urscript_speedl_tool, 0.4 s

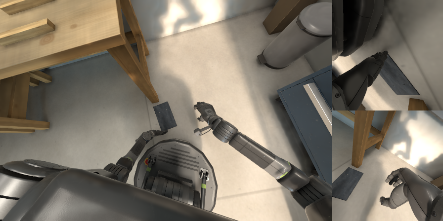R 106 654 128, -18 98 6, -22 -10 97, 46, tips 15 16 124, 21 78 125, 4 78 126, -12 78 122, -27 80 109. L -191 922 90, -1 56 83, -55 -69 46, 30, tips 56 -104 75, 27 -143 97, 5 -153 102, -18 -145 98, -39 -123 85. Base. Head 15 50. Camera 1010, -12 97 22, 99 12 0

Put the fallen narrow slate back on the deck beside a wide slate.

speedl(in_tool([0.081, 0.053, 0.074, -0.04, 0.02, -0.06]), a=5) # right
rq_move(131) # right
set_thumb([0.000, 0.000, 0.000]) # right
set_index([0.000, 0.000, 0.000]) # right
set_middle([0.000, 0.000, 0.000]) # right
set_ring([0.000, 0.000, 0.000]) # right
set_little([0.000, 0.000, 0.000]) # right
speedl(in_tool([0.023, -0.019, 0.043, 0.00, 0.00, 0.00]), a=5) # left
rq_move(175) # left
set_thumb([0.000, 0.000, 0.000]) # left
set_index([0.000, 0.000, 0.000]) # left
set_middle([0.000, 0.000, 0.000]) # left
set_ring([0.000, 0.000, 0.000]) # left
set_little([0.000, 0.000, 0.000]) # left
set_base([0.000, 0.000, 0.000])
set_head([0.00, 0.00])
